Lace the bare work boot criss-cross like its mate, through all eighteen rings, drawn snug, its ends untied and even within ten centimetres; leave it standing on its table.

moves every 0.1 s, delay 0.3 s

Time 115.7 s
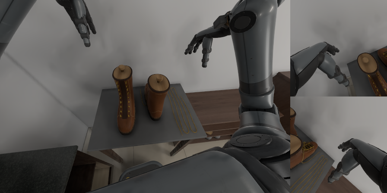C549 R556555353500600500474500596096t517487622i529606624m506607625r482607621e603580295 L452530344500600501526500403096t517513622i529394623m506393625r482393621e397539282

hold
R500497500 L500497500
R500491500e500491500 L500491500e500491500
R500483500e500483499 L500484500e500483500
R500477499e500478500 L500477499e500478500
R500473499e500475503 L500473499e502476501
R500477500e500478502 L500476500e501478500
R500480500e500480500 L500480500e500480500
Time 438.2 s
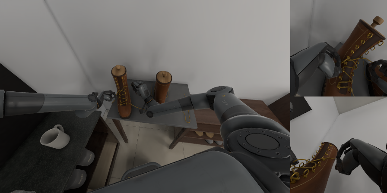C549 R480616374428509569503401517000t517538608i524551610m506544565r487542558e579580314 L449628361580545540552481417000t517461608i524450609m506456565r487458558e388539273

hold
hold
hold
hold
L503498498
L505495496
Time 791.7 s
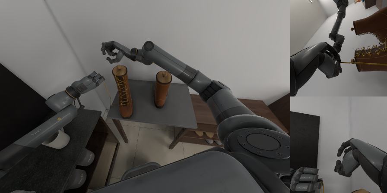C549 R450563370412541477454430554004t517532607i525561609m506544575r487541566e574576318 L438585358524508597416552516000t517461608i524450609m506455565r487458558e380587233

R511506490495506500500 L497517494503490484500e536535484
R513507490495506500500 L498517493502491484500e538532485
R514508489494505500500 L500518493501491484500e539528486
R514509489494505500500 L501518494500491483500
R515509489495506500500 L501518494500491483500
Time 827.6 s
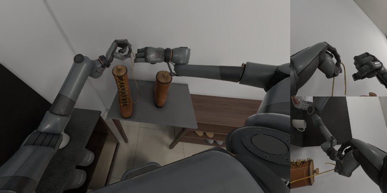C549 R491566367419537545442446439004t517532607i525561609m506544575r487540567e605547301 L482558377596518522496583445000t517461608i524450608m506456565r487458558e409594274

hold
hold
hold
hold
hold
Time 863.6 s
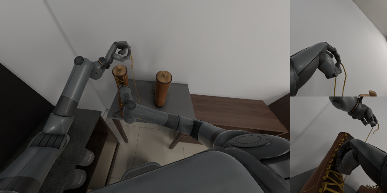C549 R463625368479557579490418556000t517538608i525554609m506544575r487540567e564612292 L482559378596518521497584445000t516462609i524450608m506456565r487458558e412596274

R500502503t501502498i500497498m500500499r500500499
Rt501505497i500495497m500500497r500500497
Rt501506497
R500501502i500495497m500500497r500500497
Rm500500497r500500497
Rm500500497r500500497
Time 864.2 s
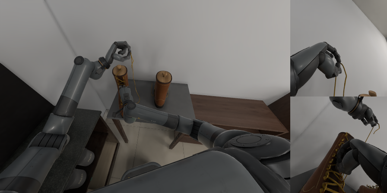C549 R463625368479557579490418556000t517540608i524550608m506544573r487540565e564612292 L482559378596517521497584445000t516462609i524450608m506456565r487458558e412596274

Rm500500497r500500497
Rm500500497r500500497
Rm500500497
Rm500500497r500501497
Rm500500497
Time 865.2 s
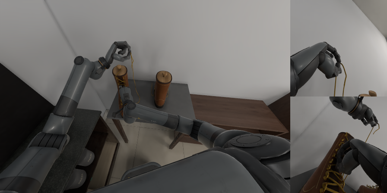C549 R463625368479557579490418556000t517540608i524550608m506544564r487541557e564612292 L482559378596517521497584445000t516462609i524450608m506456565r487458558e412596274

R503498497
R502498497
R502499498
hold
Rt502503498i500497498
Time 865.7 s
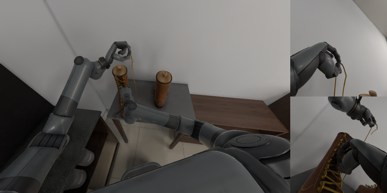C549 R464624367479557579490418557000t516541608i524550609m506545564r486542556e565612291 L482559378596518521497584445000t516462609i524450608m506456565r487458558e412596274

Rm500499502r500500502
Rm500499503
Rt502503499i500498499m500499502
Rt502502499i500499499m500500502r500499502
Rt501502499m500500502r500499502
Rr500499502
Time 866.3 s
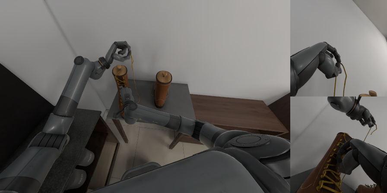C549 R465624366479557579490418557000t516541607i524550608m506544566r487542558e566612291 L482559378596517521497584445000t516462609i524450608m506456565r487458558e412596274

hold
R502500499t501501499i500499499m500500501r500500501
R504500499
R505500498
R505500498
R505500498
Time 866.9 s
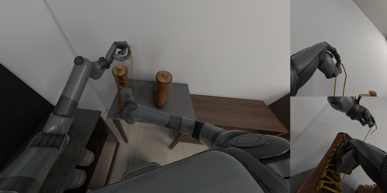C549 R465624366479557579490418557000t516541607i524551609m506544568r487541560e566612291 L482559378596517521497584445000t516462609i524450608m506456565r487458558e412596274

R504499499
R505499499
R505498499
R504498500
R504499500
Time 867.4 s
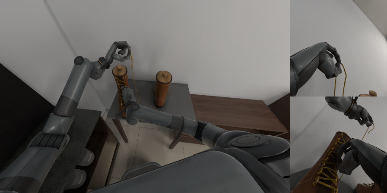C549 R468624365479557579490418557000t516540607i524551608m506544569r487541561e569612290 L482559378596517521497584445000t516462609i524450608m506456565r487458558e412596274

hold
Rt501501499
hold
hold
R499499500t501500500i500501500m500500501r500500501
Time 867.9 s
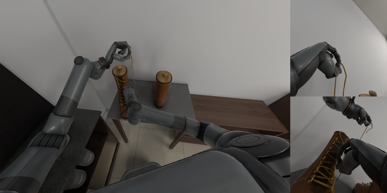C549 R470623365479557579490418557000t516540607i524551608m506544569r487541561e571612290 L482559378596517521497584445000t516462609i524450608m506456565r487458558e412596274

R498499500t501497500i501504500m500500503r500499503
R496499499t501494501i501508501m500500505r500499505
R495499499t501493500i501508501m500500505r500499505
R494499499t500495500
R493499500t500498500i500502500m500500502
R493498500
R493498499i500499500
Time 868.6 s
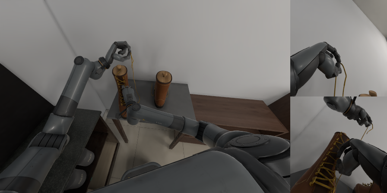C549 R468623365479557579490418557000t517535607i525557609m506544573r487540565e569612290 L482559378596518521497584445000t516462609i524450608m506456565r487458558e412596274

R494500500t500501500
R495502502i500499500
R496503504
R498503504
R499502503
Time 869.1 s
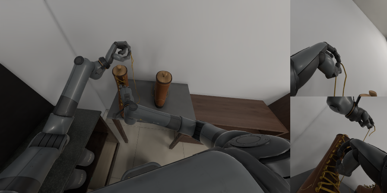C549 R465623365479557579490418557002t517533607i525559609m506544575r487540567e566613291 L482559378596518521497584445000t516462609i524450608m506456565r487458558e412596274

hold
hold
hold
hold
R500500501
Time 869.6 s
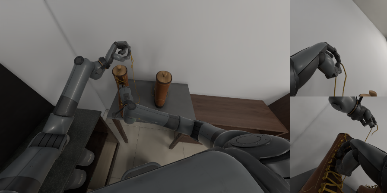C549 R463624367479557579490418557001t517534607i525559609m506544575r487540567e564613291 L482559378596518521497584445000t516462609i524450608m506456565r487458558e412596274

R500501502
R499501502
R499501502
R499502502
R499502502
R500500500
hold
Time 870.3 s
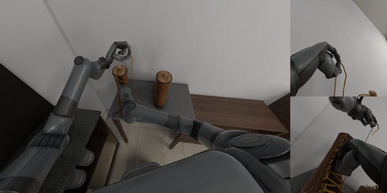C549 R463624368479557579490418556001t517534607i525558609m506544575r487540567e564612291 L482559378596518521497584445000t516462609i524450608m506456565r487458558e412596274

hold
hold
hold
Rt501501500
Rt501500500
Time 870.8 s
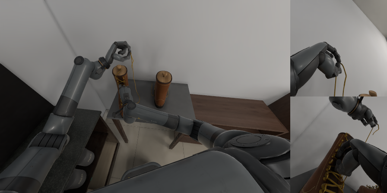C549 R463624368479557579490418557000t517534607i525558609m506544575r487540567e564612291 L482559378596517521497584445000t516462609i524450608m506456565r487458558e412596274

hold
R500501501
hold
R500501502
R500502502
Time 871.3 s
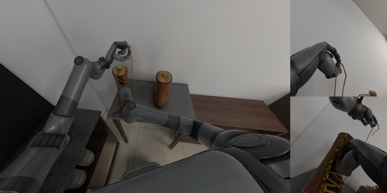C549 R463624368479557579490418556000t518534607i525558609m506544575r487540567e564612292 L482559378596517521497584445000t516462609i524450608m506456565r487458558e412596274

Rt500500501
R500502502t500501501i500499501
Rt500505500i500495500
hold
R499502503t500505500i500495500
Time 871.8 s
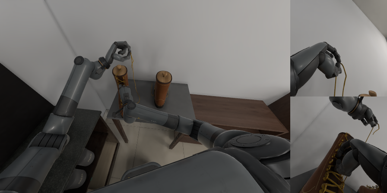C549 R463624368479557579490418556000t518534607i525558609m506544575r487540567e564612292 L482559378596517521497584445000t516462609i524450608m506456565r487458558e412596274

Rt500504500i500495500
R500502502
Rt500504500i500496500
Rt500505500i500499500
R500503503t500501499i500499499
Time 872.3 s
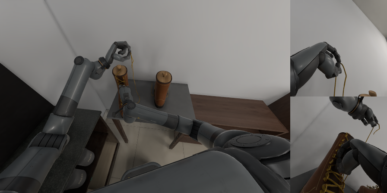C549 R463624368479557579490418556000t517539608i524552609m506544575r487540567e563612292 L482559378596518521497584445000t516462609i524450608m506456565r487458558e412596274

Rt501504497i500496497m500500499r500500499
Rt501506496i500493496m500500497r500500497
Rt501507496i499492496
Rm500500497r500500497
Rm500500497r500500497
Rm500500497r500500497
Rm500500497r500500497
Rm500500497r500500497
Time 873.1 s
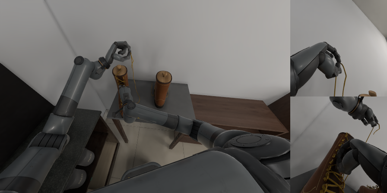C549 R463625368479557579490418556000t517540608i524551609m506544572r487540564e563612292 L482559378596517521497584445000t516462609i524450608m506456565r487458558e412596274

Rm500500497
Rm500500497r500501497
Rm500500497
hold
R501502502m500501498r500501499
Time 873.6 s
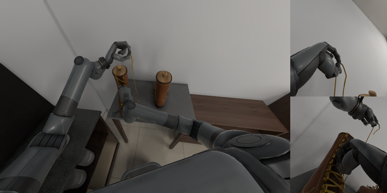C549 R463624368479557579490418556000t517540608i524551609m506544567r487540559e563612292 L482559378596517521497584445000t516462609i524450608m506456565r487458558e412596274

R501502502500501499500
R501502501r500502499
R503502501499502498500
R504502501499503497500
R504501500499504497500
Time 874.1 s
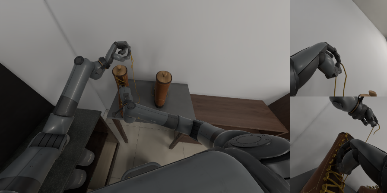C549 R463624368479557579490418556000t517540608i524551609m506545564r487542557e563612292 L482559378596517521497584445000t516462609i524450608m506456565r487458558e412596274

R504501501499503497500
R504502501499502498500
R504501501
hold
R503501501500501500500
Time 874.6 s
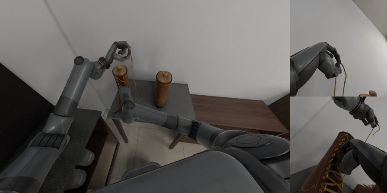C549 R464625368485559579489419558000t517540608i524550609m506545564r486543556e563613292 L482559378596517521497584445000t516462609i524450608m506456565r487458558e413596274

hold
hold
R502500501499503497500
R502500500498506495500
R502500499498506495500
R503500499498505496500
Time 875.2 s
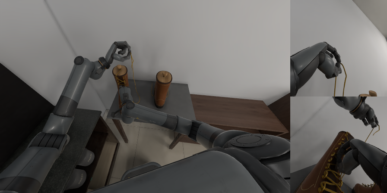C549 R465625368487560579489420559000t517540608i524550609m506545564r486543556e562613291 L482559378596517521497584445000t516462609i524450608m506456565r487458558e413596274

R503500500498504497500
hold
hold
hold
hold
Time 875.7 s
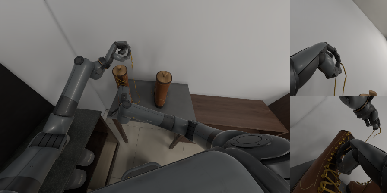C549 R465625367499563577488423563000t517540608i524550609m506545564r486543556e558614291 L482559378596517521497584445000t516462609i524450608m506456565r487458558e413596274

hold
hold
hold
R503500500500501499500
R504500500500502499500
R504500500499502498500
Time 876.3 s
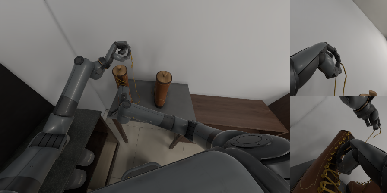C549 R465625367499563577488423563000t517540608i524550609m506545564r486543556e558614292 L482559378596517521497584445000t516462609i524450608m506456565r487458558e413596274

R504500499499503498500
R504500499499504497500
R504500499499504497500
R503499499499504497500
R502499499498504497500
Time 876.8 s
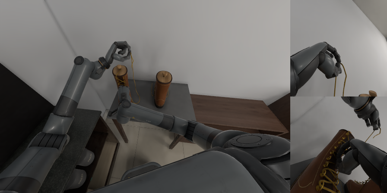C549 R467625366503564577488424564000t517540608i524550609m506545564r486543556e557614291 L482559378596517521497584445000t516462609i524450608m506456565r487458558e413596274

R502499499498503497500
R503500498499503497500
R503500498499503497500
R503500499499503498500
R503499499500502498500
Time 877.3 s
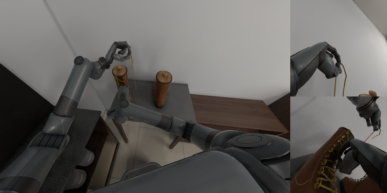C549 R468625366512566574488427567000t516542607i524549608m506545564r486543556e555614291 L482559378596517521497584445000t516462609i524450608m506456565r487458558e412596274

R503500499
R504501499500501499500
R504500499t502504499i500497498r500499501
R503500499m500500501
R503500499499501500500t502503499
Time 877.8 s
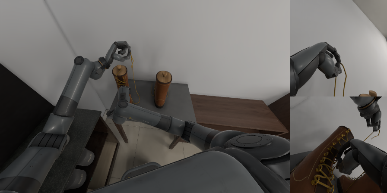C549 R470625365518566573488428568000t516542607i524549608m506545564r486543556e554614291 L482559378596517521497584445000t516462609i524450608m506456565r487458558e412596274

Rt502501499i500500499m500499502r500499502
R500500500500500500500m500499504r500499504
Rt501501499m500499505r500499504
Rm500500503
hold
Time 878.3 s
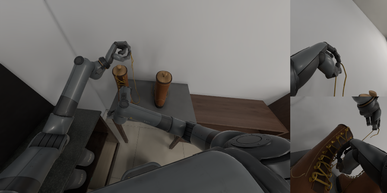C549 R472625365519566572489428569000t516541607i524550609m506545565r487542557e555614290 L482559378596518521497584445000t516462609i524450608m506456565r487458558e412596274

hold
R501498497t501500499i500499499
R501495494501500500500t501497500i500503500m500500503r500499502
R500491491503500501500t501493500i501508500m500500505r500499505
R499487489506499503500t501492501i501509501m500500505r500499505
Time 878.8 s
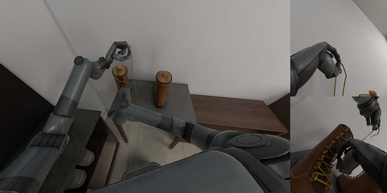C549 R472625365519566573488428569000t516541607i524551608m506544569r487541561e555614290 L482559378596517521497584445000t516462609i524450608m506456565r487458558e412596274

R497485490510498505500t500494501m500500504
R495484491514498507500t500498500m500500502e503499502
R493485495516498508500
R492485498517497508500i500499500
R492486502517497508500
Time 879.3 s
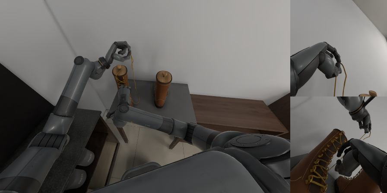C549 R471619360515560579490422561002t517533607i525559609m506544574r487540566e556615289 L482559378596517521497584445000t516462609i524450608m506456565r487458558e412596274

R492486505517497508500
R491486507517497508500
R491487507516498508500
R492489506514498507500
R494491505511498506500
